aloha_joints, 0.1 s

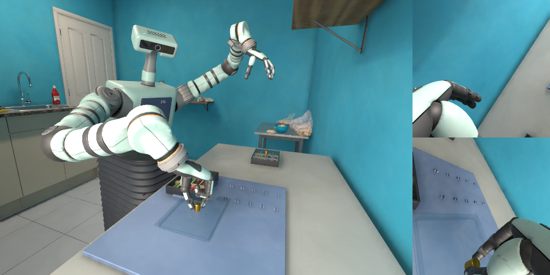R joints 58 61 -22 76 111 -87 -7, 628 -333 76, 1 -1 -100, 68 74 0, 4, tips 13 27 104, 13 49 106, 5 37 55. L joints 130 67 -76 92 125 -107 89, 561 159 378, 0 0 -100, -100 0 0, 81, tips 13 10 103, 18 -89 104, 3 -90 105. Torso joints 161. Camera 868 -657 329, -55 80 -24, 82 57 2
[2.267, 1.166, -1.318, 1.610, 2.178, -1.873, 1.556, 1.00, 0.013, 0.010, 0.103, 0.018, -0.089, 0.104, 0.003, -0.090, 0.105, 1.011, 1.061, -0.389, 1.323, 1.943, -1.524, -0.127, 0.04, 0.013, 0.027, 0.104, 0.013, 0.049, 0.106, 0.005, 0.037, 0.055, 0.161]

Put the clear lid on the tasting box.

[2.267, 1.166, -1.318, 1.610, 2.177, -1.872, 1.556, 1.00, 0.013, 0.010, 0.103, 0.018, -0.089, 0.104, 0.003, -0.090, 0.105, 0.957, 1.093, -0.390, 1.507, 1.913, -1.495, 0.007, 0.00, 0.014, 0.034, 0.103, 0.014, 0.043, 0.103, 0.005, 0.037, 0.055, 0.161]
